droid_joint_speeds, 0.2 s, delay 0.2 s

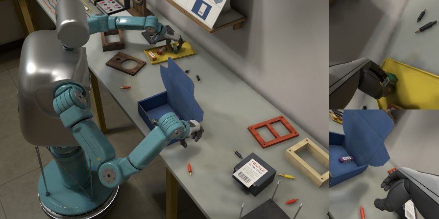R joints 47 51 7 103 72 -98 -14, 533 -398 931, 5 3 -100, 86 50 6, 35, tips 16 22 124, 21 72 125, 4 71 125. L joints 66 55 -51 90 43 -56 20, 666 381 805, 17 18 -97, -98 16 -14, 18, tips 15 -31 124, 21 -64 125, 4 -64 125. Torso joints 175. Base. Camera 260 -1211 1969, 15 69 -71, 98 -22 -1

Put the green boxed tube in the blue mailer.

[0.00, 0.00, 0.00, 0.00, 0.00, 0.00, 0.00, 0.64, 0.000, 0.000, 0.000, 0.000, 0.000, 0.000, 0.000, 0.000, 0.000, 0.14, 0.03, 0.06, 0.07, 0.12, -0.20, -0.07, 0.97, 0.000, 0.000, 0.000, 0.000, 0.000, 0.000, 0.000, 0.000, 0.000, 0.000, 0.000, 0.000, 0.00]
